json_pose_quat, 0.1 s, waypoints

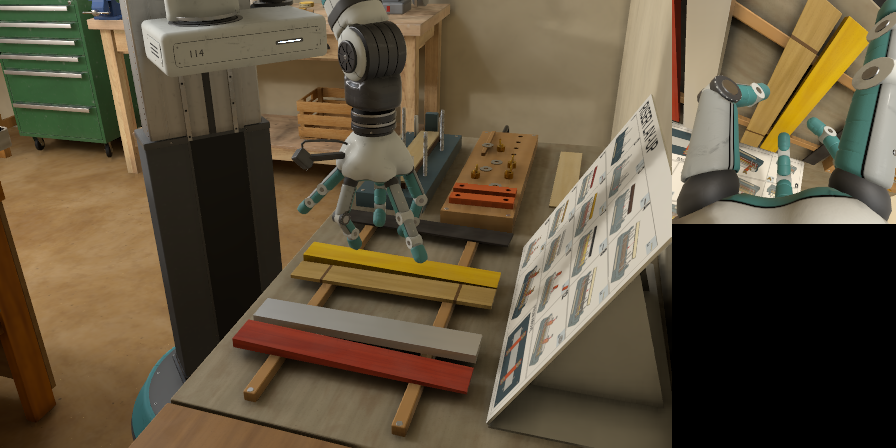R 636 65 68, 0 0 -100, -32 95 0, 64, tips 0 -40 147, 112 -37 130, 23 33 147, -23 32 147, -113 -36 129. Camera 1382 -328 491, -82 37 -44, 43 90 -5
{"arm": {"position": [0.636, 0.065, 0.068], "rotation": [0.000, 0.161, -0.987, 0.001], "gripper": 0.064, "thumb": [0.000, -0.040, 0.147], "index": [0.112, -0.037, 0.130], "middle": [0.023, 0.033, 0.147], "ring": [-0.023, 0.032, 0.147], "little": [-0.113, -0.036, 0.129]}}

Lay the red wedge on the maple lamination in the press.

{"arm": {"position": [0.702, 0.013, 0.053], "rotation": [0.001, 0.264, -0.965, 0.002], "gripper": 0.065, "index": [0.111, -0.036, 0.130], "middle": [0.024, 0.033, 0.146], "ring": [-0.024, 0.032, 0.147]}}
